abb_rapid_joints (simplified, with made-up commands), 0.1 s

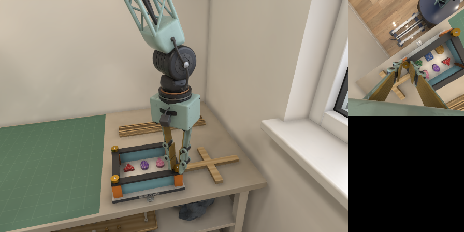R joints 16 41 114 0 24 152, 702 -192 903, 0 0 -100, -20 98 0, 25. Torso joints 167. Base. Camera 263 -578 1404, 65 58 -48, 66 -75 -3
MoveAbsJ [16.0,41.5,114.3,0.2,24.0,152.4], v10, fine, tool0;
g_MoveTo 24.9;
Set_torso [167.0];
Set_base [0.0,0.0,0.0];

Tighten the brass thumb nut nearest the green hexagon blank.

MoveAbsJ [16.0,41.5,114.3,0.2,24.0,155.6], v10, fine, tool0;
g_MoveTo 0.2;
